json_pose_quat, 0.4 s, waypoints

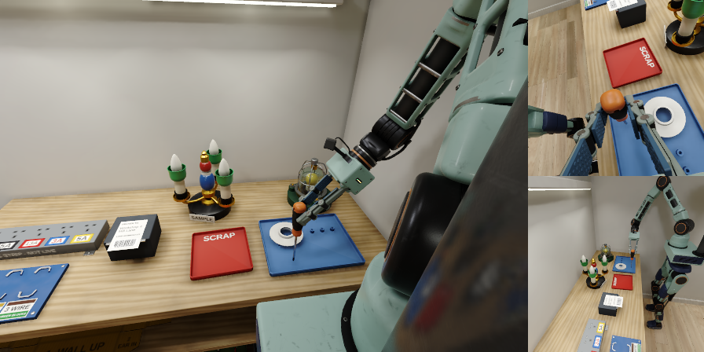R 386 11 182, -2 67 -75, 100 2 -1, 32. Base. Camera -87 187 580, 85 -13 -51, -14 -99 2
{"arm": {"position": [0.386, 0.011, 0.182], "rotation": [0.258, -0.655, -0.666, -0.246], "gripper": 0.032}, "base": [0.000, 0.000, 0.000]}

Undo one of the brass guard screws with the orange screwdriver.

{"arm": {"position": [0.386, 0.013, 0.176], "rotation": [0.205, -0.671, -0.684, -0.198], "gripper": 0.000}}
